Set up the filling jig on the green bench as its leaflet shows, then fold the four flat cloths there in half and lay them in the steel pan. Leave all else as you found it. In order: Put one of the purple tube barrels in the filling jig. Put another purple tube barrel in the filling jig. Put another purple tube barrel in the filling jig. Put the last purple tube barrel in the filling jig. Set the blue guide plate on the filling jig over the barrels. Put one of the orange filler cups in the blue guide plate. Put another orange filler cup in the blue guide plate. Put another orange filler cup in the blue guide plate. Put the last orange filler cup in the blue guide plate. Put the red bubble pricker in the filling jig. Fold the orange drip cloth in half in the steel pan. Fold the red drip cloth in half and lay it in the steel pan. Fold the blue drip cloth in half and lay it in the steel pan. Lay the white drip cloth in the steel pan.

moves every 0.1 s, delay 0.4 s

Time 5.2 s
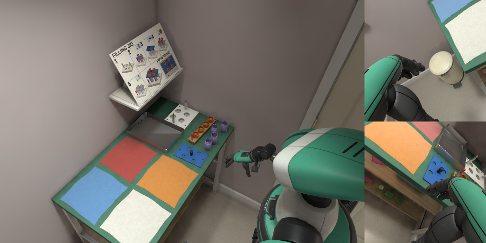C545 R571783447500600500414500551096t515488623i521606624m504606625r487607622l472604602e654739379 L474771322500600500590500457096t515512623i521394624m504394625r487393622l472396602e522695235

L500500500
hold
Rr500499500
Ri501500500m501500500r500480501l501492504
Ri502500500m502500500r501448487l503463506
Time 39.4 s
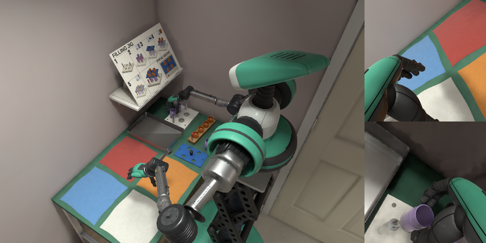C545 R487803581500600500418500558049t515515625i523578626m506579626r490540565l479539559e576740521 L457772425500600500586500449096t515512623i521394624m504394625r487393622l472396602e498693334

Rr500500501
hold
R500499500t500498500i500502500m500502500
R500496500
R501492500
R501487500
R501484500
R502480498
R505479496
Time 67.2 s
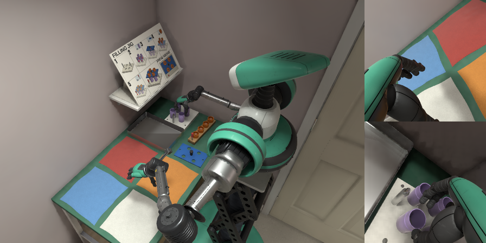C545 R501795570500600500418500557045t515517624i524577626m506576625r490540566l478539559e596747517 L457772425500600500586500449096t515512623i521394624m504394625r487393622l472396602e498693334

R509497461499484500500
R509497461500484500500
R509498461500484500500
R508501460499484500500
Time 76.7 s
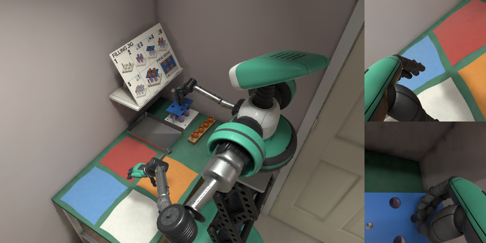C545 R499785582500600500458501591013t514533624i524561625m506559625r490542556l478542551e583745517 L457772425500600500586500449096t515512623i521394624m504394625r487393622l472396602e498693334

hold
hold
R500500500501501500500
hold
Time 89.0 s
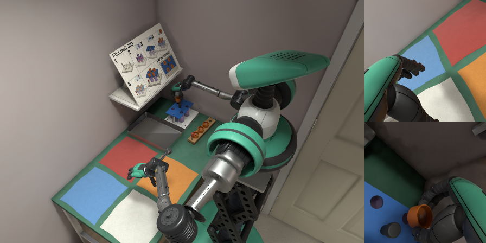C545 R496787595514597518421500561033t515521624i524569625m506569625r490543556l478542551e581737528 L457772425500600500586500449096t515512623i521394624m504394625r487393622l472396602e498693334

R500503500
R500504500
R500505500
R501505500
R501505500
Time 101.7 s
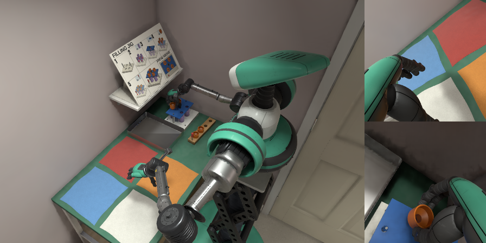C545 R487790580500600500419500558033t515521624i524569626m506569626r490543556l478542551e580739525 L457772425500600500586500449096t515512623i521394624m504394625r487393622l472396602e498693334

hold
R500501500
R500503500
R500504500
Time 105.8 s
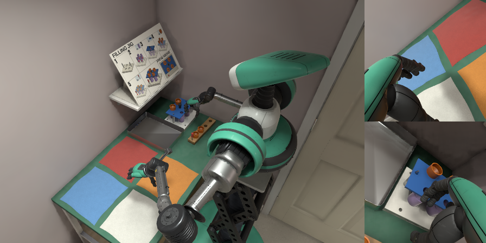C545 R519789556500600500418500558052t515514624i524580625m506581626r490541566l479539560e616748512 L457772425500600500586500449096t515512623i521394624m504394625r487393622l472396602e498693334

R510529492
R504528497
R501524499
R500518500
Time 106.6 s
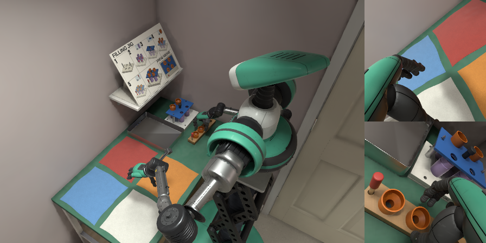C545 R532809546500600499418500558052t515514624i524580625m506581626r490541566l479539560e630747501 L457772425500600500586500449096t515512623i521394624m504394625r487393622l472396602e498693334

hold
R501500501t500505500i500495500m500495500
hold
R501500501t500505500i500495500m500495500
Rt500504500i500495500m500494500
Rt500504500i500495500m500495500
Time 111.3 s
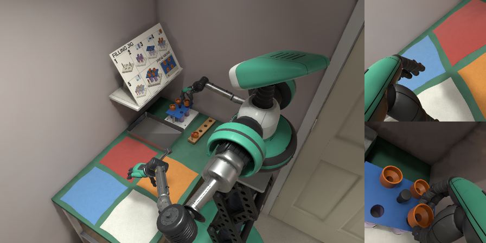C545 R510788586500600500429500570033t515522624i524570625m506569625r490543556l478542551e600743524 L457772425500600500586500449096t515512623i521394624m504394625r487393622l472396602e498693334

R500503500
hold
hold
R500500500
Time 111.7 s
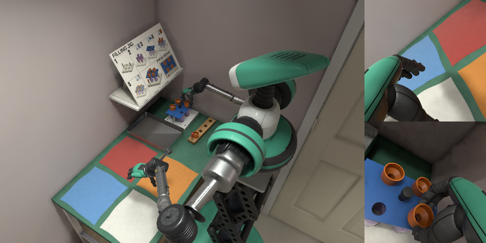C545 R510791586500600499429500570033t515522624i524570625m506569625r490543556l478542551e600744524 L457772425500600500586500449096t515512623i521394624m504394625r487393622l472396602e498693334

Rt502513497i498493498m500494499
hold
R500501500
R500503500
R500504500
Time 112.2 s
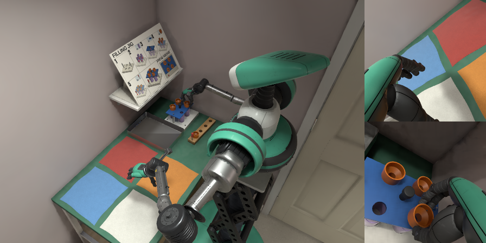C545 R510791586500600499429500570033t515522624i524570625m506569625r490543556l478542551e600744524 L457772425500600500586500449096t515512623i521394624m504394625r487393622l472396602e498693334

R500504500
R500504500
R500504500t500513497
hold
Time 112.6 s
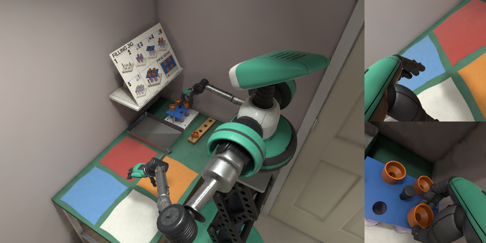C545 R510792586500600499429500570033t516522624i523570625m506569626r490543556l478542551e600744523 L457772425500600500586500449096t515512623i521394624m504394625r487393622l472396602e498693334

hold
hold
Rt500509498i500495499m500496499
R500500500t500503500i500499500m500499500
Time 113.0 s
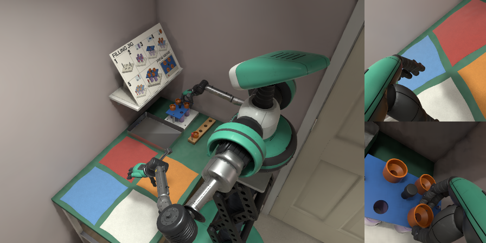C545 R510794586500600499428500570033t516522624i523570625m506569626r490543556l478542551e599744523 L457772425500600500586500449096t515512623i521394624m504394625r487393622l472396602e498693334

Rt500499500i500501500m500501500
Rt500499500i500502500m500502500
Rt500499500i500502500m500502500
Rt500498500i500503500m500503500
R500499500t500496500i500504500m500506500r500499502l500499501
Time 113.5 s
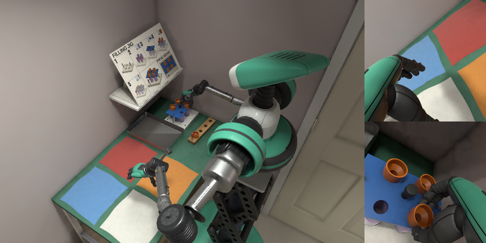C545 R510794586500600500428500570034t516521624i523570625m506569626r490543556l478542551e599744523 L457772425500600500586500449096t515512623i521394624m504394625r487393622l472396602e498693334

Ri500504500m500506500r500499504l500499502
Rt499498500l501498505
Rt499500500r500499506l500499503
Rt499499500i500502500m500502499l501498505
R500496500t500497500i500504500m500503499r500499505
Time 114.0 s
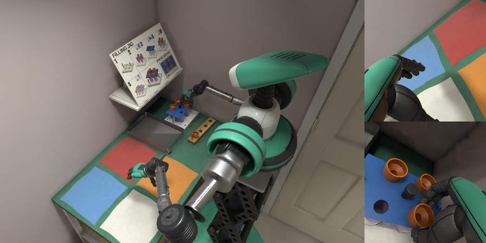C545 R510794586500600499428500570041t516518624i523574625m506573626r490542556l478542551e599744523 L457772425500600500586500449096t515512623i521394624m504394625r487393622l472396602e498693334

R500491500i500503500r500500502
R501485500t500498500r500500502l500500502
R501481498
R503482491500499500500
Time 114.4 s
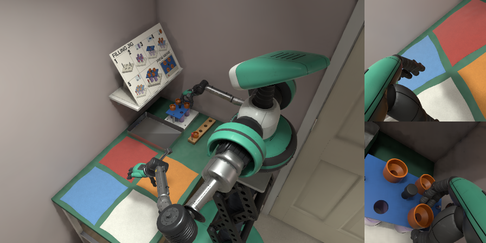C545 R510794586500600499428500570046t515516624i523577625m506578626r490541563l478540556e599744523 L457772425500600500586500449096t515512623i521394624m504394625r487393622l472396602e498693334

R505486483500498500500
R508493474500497500500
R510498467500496500500
R511500463500496499500
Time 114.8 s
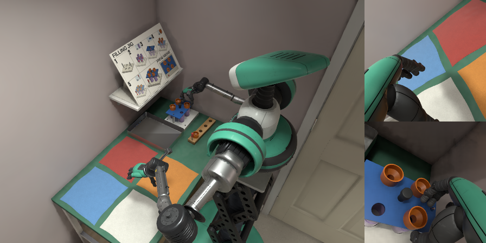C545 R511788586500600500429500570052t515513624i524580625m506580625r490541566l478539559e600743524 L457772425500600500586500449096t515512623i521394624m504394625r487393622l472396602e498693334

R511501463500496499500
R510505464499497500500
R508509465499497500500
R506512465499497500500
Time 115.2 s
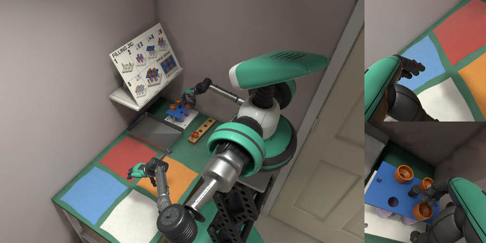C545 R514785575499600500426499567052t515513624i524580625m506580625r490541566l478539559e608745520 L457772425500600500586500449096t515512623i521394624m504394625r487393622l472396602e498693334

R506514466500497500500
R506515466500497500500
R506516466e513501484
R505516467499498500500
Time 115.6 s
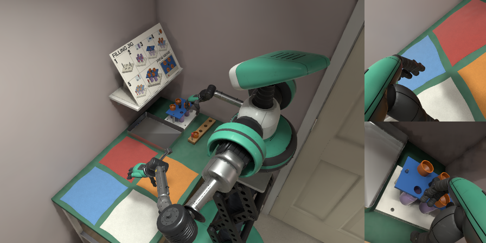C545 R518786559500600500422500563052t515513624i524580625m506580625r490541566l478539559e617747513 L457772425500600500586500449096t515512623i521394624m504394625r487393622l472396602e498693334

R505518470499497500500
R503523480500498500500
R502528490
R501527496
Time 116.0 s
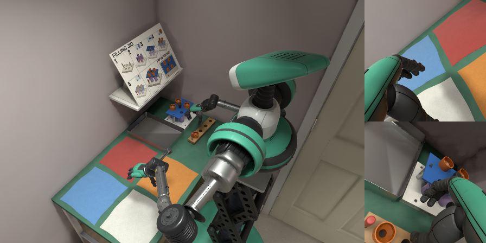C545 R521793544500600500420499560052t515513624i524580625m506580625r490541566l478539559e623748505 L457772425500600500586500449096t515512623i521394624m504394625r487393622l472396602e498693334

R500523499
R500517500
R500511500
R500505500
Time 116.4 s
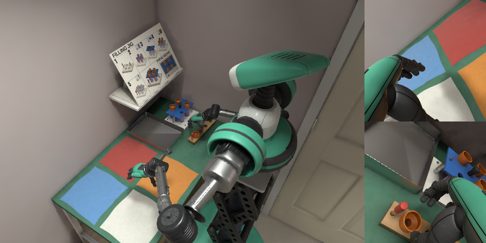C545 R523803535500600500418500558052t515513624i524580625m506580625r490541566l478539559e625749499 L457772424500600500586500449096t515512623i521394624m504394625r487393622l472396602e498693334

hold
hold
R501499500t500503500i500497500m500498500
R502499501t500506500i500495500m500495500
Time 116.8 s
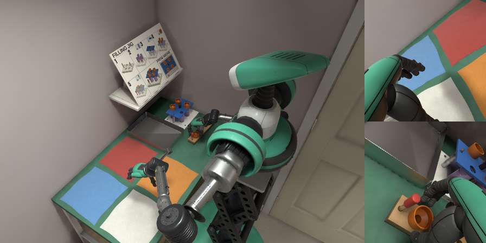C545 R523811535500600500418500558052t515513624i524580625m506580625r490541566l478539559e624749498 L457772425500600500586500449096t515512623i521394624m504394625r487393622l472396602e498693334

hold
Rt500505500i500495500m500496500
Rt500504500i500495500m500496500
Ri500495500m500496500
Rt500504500i500495500m500496500
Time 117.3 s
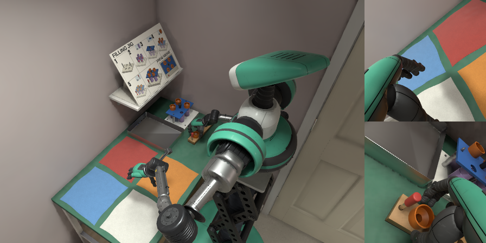C545 R523811535500600500418500558047t515516624i524577625m506578625r490541566l478539559e625749498 L457772425500600500586500449096t515512623i521394624m504394625r487393622l472396602e498693334

Rt500499500i500501500m500496500
R500500500i500501500m500496500
Rt500502500i500498500m500501500
Rt500509498i500495499m500499499r500500499l501500499
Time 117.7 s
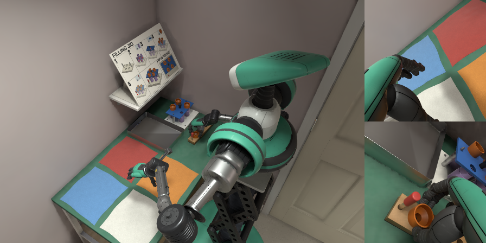C545 R524811535500600500418500558037t515520624i524572625m506573625r490541566l478539559e625749498 L457772425500600500586500449096t515512623i521394624m504394625r487393622l472396602e498693334

R500496500t500509499r500500497l501500497
R500492500t500507499
R500486500t501507499i499495499m500497499r500500497
R500481501t501508498m500496499r500500497l500500498
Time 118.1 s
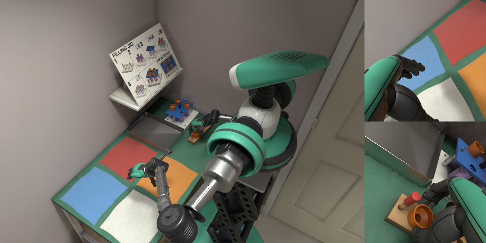C545 R524811535500600500418500558036t515520625i524571626m506571625r490541566l478539559e625749498 L457772425500600500586500449096t515512623i521394624m504394625r487393622l472396602e498693334

R499476504500499500500t501509498i499494499l500500498
R498472508500498500500r500500497l501501498
R497473515500497500500t501509499r500500497l501501498
R496476521500495500500l500501498
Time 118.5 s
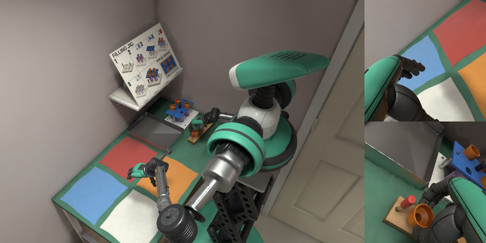C545 R523807535500600500418500558034t515522624i524571625m506571625r490540562l479539556e625749498 L457772425500600500586500449096t515512623i521394624m504394625r487393622l472396602e498693334

R494478525500494500500r500501497l500500498
R494479526500495500500
R492482526499495500500l500501499
R489486527500494500500
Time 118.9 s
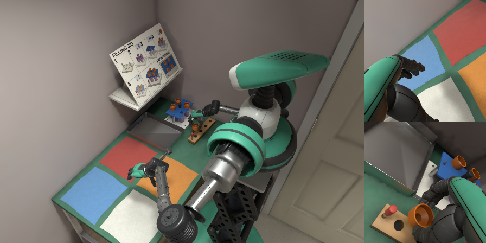C545 R523796539500600500416500555034t515522624i524571625m506570625r490540559l479540554e626748503 L457772424500600500586500449096t515512623i521394624m504394625r487393622l472396602e498693334

R486489527500493500500r499501499l500501499
R484491527500493500500
R482493527500494500500t501511498i499494499m500496499r499501499l500501499
R480495526500496501500t501512498i499493499m500495499r500501499
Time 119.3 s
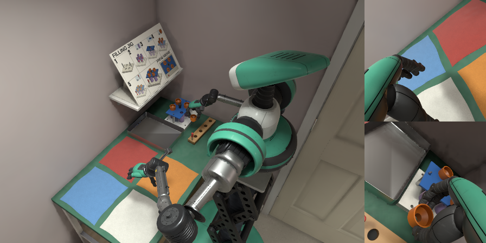C545 R519787551500600500412500548034t515522624i524571625m506570625r490541557l479541552e623745514 L457772425500600500586500449096t515512623i521394624m504394625r487393622l472396602e498693334

R478497523500498501500t502513497
R477500520
R482505515i499492498
R488509509t501512497
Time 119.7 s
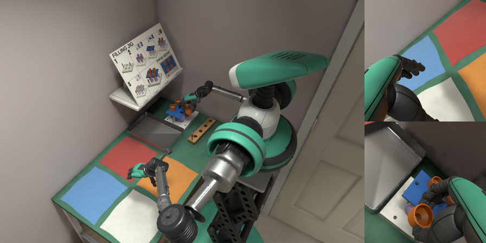C545 R512784563501600500408501539033t515522624i524571625m506570625r490542556l478542551e614742524 L457772425500600500586500449096t515512623i521394624m504394625r487393622l472396602e498693334

R493510505
R497508502
R499504501
hold
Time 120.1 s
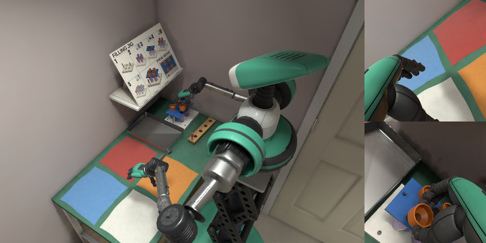C545 R503785570500600499407501538033t516522624i524571626m506570625r490543555l478542551e603741528 L457772425500600500586500449096t515512623i521394624m504394625r487393622l472396602e498693334

hold
hold
R501501500
R501502500
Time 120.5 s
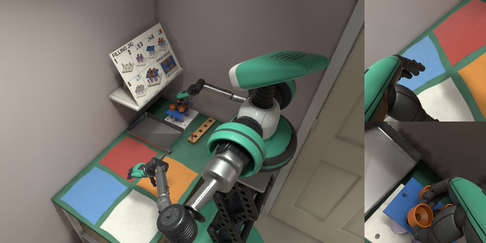C545 R501788571500600500407500538033t516522624i524570625m506570625r490543555l478542551e600741528 L457772425500600500586500449096t515512623i521394624m504394625r487393622l472396602e498693334

R501504500
R500505500
R500505500
R500505500
R501504500
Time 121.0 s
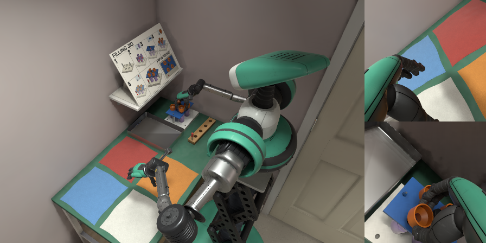C545 R501789571500600500408500538033t516522624i524570625m506570625r490543555l478542551e601741528 L457772425500600500586500449096t515512623i521394624m504394625r487393622l472396602e498693334

R500503500
R500501500t500513498
hold
hold
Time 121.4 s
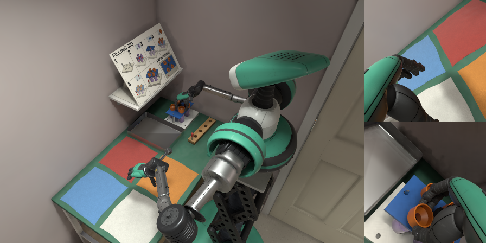C545 R502791571500600500408500538033t516522624i524570625m506570625r490543555l478542551e600741527 L457772425500600500586500449096t515512623i521394624m504394625r487393622l472396602e498693334

hold
R500501500
R500503500
R500505500t501511498i500494499m500496499
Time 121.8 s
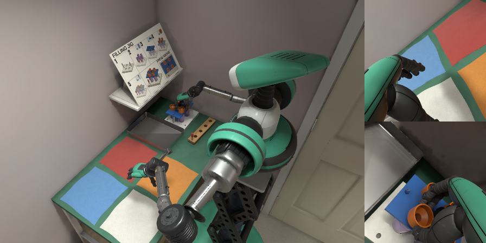C545 R502791571500600500408500538033t515522624i524570625m506570625r490543555l478542551e600741527 L457772425500600500586500449096t515512623i521394624m504394625r487393622l472396602e498693334

R500505500t501509498i500495499m500497499
R500504500
R500503500
hold
hold
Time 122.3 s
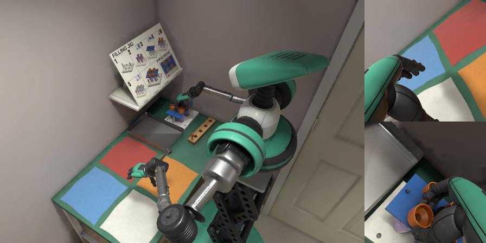C545 R502793572500600500408500538033t515522624i524570625m506570625r490543555l478542551e600742527 L457772425500600500586500449096t515512623i521394624m504394625r487393622l472396602e498693334

Rt501507499i499496499m500498499
Rt500502500i500499500m500499500
Rt500499500i500501500m500501500
Rt500499500i500501500
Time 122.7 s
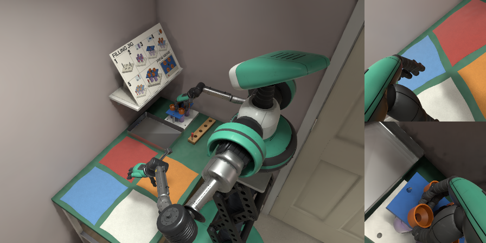C545 R501794572500600500408500538033t515522624i524570625m506570625r490543555l478542551e600742527 L457772425500600500586500449096t515512623i521394624m504394625r487393622l472396602e498693334

Rt500498500i500502500m500502500
Rt500498500i500503500m500503500
Rt500496500i500505500m500505500r500499502l500499501
R500499500t500497500l501497503
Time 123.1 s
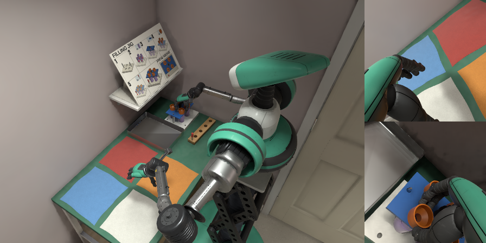C545 R501794572500600500408500538036t515520624i524571625m506571625r490543555l478542551e600742527 L457772425500600500586500449096t515512623i521394624m504394625r487393622l472396602e498693334

Rr500500505l500499504
Rm500502501r500499504l501498504
Rm500502501r500499507l501499506
R500498500m500502501
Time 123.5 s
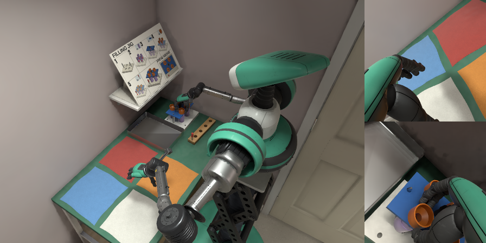C545 R502794572500600500408500538043t515517624i524575625m507575625r490542556l478542551e600742527 L457772425500600500586500449096t515512623i521394624m504394625r487393622l472396602e498693334

R501496499r500499504l500500503
R501493499
R501489499
R501485499
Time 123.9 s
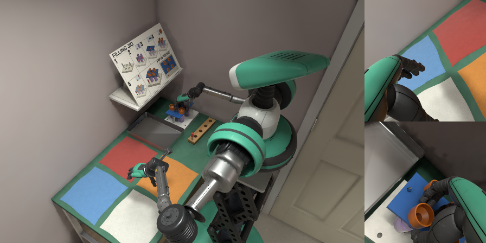C545 R502794572500600500408500538046t515516624i524577625m507577626r490541563l479539557e600742527 L457772425500600500586500449096t515512623i521394624m504394625r487393622l472396602e498693334

R501481499m500499499
R502483495500503500500
R504489488500506500500
R506496481500509499500
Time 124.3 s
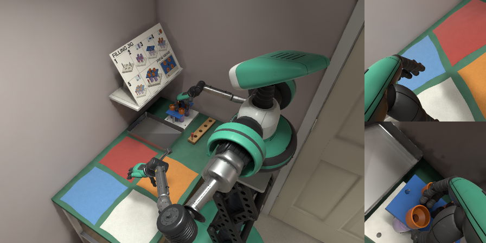C545 R502790571500600500408500538046t515516624i524577625m507578626r490540566l478539559e601741527 L457772425500600500586500449096t515512623i521394624m504394625r487393622l472396602e498693334

R507500477500511499500
R507501476500512500500
R507501476500512500500
R507500476500512499500
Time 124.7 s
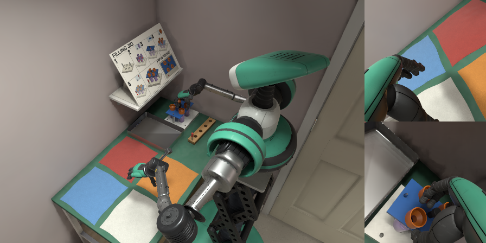C545 R503784567500600500410500544046t515516624i524577625m507577625r490540566l478539559e603742527 L457772425500600500586500449096t515512623i521394624m504394625r487393622l472396602e498693334

R508501476500511499500
R508502476499511500500
R507503475499512500500
R507504476500512499500
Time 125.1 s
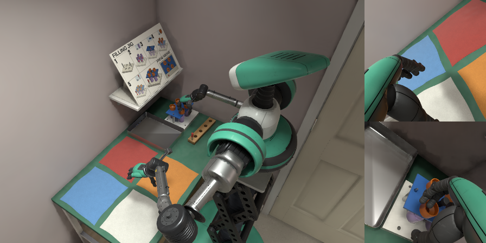C545 R507785557500600500420499559046t515516624i524577625m507577625r490540566l479539559e607746519 L457772425500600500586500449096t515512623i521394624m504394625r487393622l472396602e498693334

R508506476500512499500
R508506476500512499500
R508507476500511499500
R508507478500511499500
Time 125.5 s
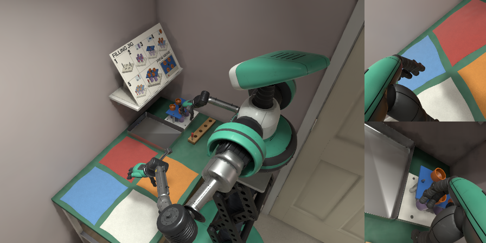C545 R510786546499600500432500573046t515516624i524577625m507577625r490540566l479539559e610750510 L457772425500600500586500449096t515512623i521394624m504394625r487393622l472396602e498693334

R508506479500511500500
R506505481500509500500
R505505484500507499500e502500493
R504504489500506499500e502499501
